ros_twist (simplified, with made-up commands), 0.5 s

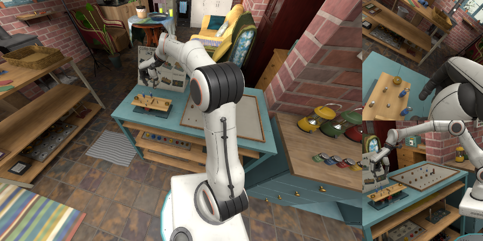R 705 282 176, 2 4 -100, 56 83 5, 21, tips 21 36 176, 22 96 178, 8 62 105, -14 58 93, -31 56 85. Base. Head -6 51. Camera 18 150 645, 62 -6 -78, -10 -100 0

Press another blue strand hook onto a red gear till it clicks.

twist: {linear: {x: -0.032, y: -0.212, z: 0.008}, angular: {x: -0.01, y: 0.01, z: -0.32}}
gripper: {position: 0.024}
thumb: {thumb_x: 0.000, thumb_y: 0.000, thumb_z: 0.000}
index: {index_x: 0.000, index_y: 0.000, index_z: 0.000}
middle: {middle_x: 0.000, middle_y: 0.000, middle_z: 0.000}
ring: {ring_x: 0.000, ring_y: 0.000, ring_z: 0.000}
little: {little_x: 0.000, little_y: 0.000, little_z: 0.000}
cmd_vel: {linear: {x: 0.000, y: 0.000}, angular: {z: 0.000}}
head: {pan: 0.00, tilt: 0.00}
